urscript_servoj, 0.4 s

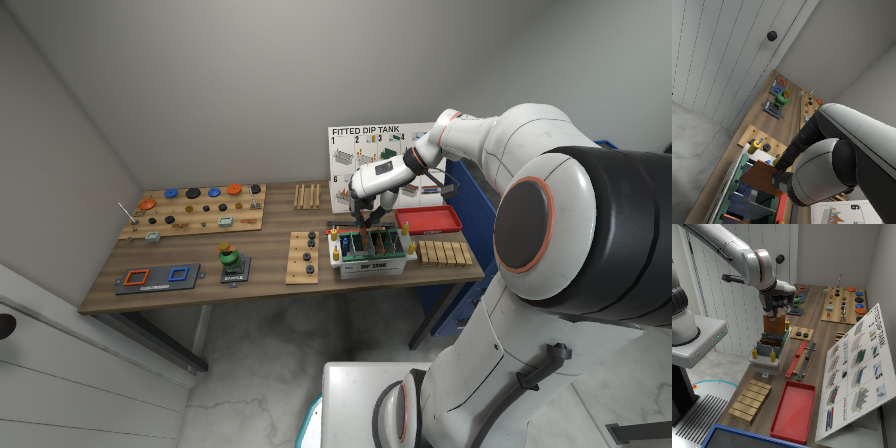R joints 10 4 112 17 91 -141, 485 84 192, -1 10 -99, 2 99 10, 0, tips 21 57 175, 24 73 177, 9 64 89, -15 61 79, -31 59 72. Torso joints 496. Base. Camera 20 157 710, 66 0 -75, 1 -100 0
servoj([0.1712, 0.0741, 1.9594, 0.2909, 1.5955, -2.4633])
rq_move(255)
set_thumb([0.021, 0.057, 0.175])
set_index([0.024, 0.073, 0.177])
set_middle([0.009, 0.064, 0.089])
set_ring([-0.015, 0.061, 0.079])
set_little([-0.031, 0.059, 0.072])
set_torso([0.496])
set_base([0.000, 0.000, 0.0000])

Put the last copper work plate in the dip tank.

servoj([0.1800, 0.0846, 1.9780, 0.3159, 1.5796, -2.4804])
set_thumb([0.025, 0.085, 0.164])
set_index([0.029, 0.046, 0.164])
set_ring([-0.015, 0.062, 0.079])
set_little([-0.030, 0.058, 0.072])
